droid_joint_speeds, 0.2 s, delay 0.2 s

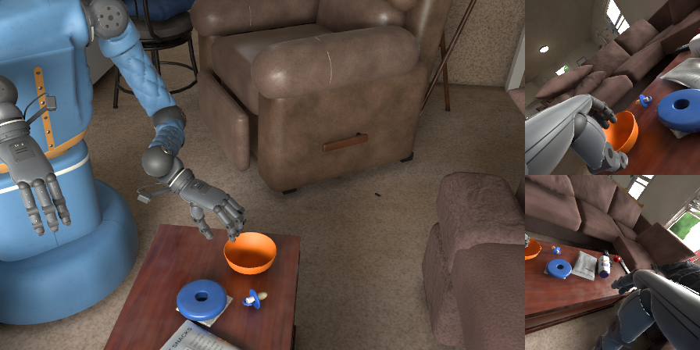R joints 108 26 -83 123 -133 99 -89, 594 -51 265, 0 0 -100, 100 0 0, 96, tips 17 -13 122, 29 106 123, 6 107 125, -18 107 121. L joints 37 23 -29 109 -25 -78 63, 674 274 84, 30 17 -94, -81 -47 -34, 53, tips 16 -12 124, 27 -81 125, 6 -81 125, -16 -82 121. Torso joints 16. Camera 1424 -167 843, -66 49 -57, 59 80 1

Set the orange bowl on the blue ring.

[0.00, 0.00, 0.00, 0.00, 0.00, 0.00, 0.00, 0.00, 0.000, 0.000, 0.000, 0.000, 0.000, 0.000, 0.000, 0.000, 0.000, 0.000, 0.000, 0.000, 0.01, -0.06, -0.01, -0.38, -0.10, 0.31, 0.16, 0.59, 0.000, -0.008, 0.000, -0.002, 0.016, 0.000, 0.000, 0.017, 0.000, 0.001, 0.017, 0.000, 0.000]
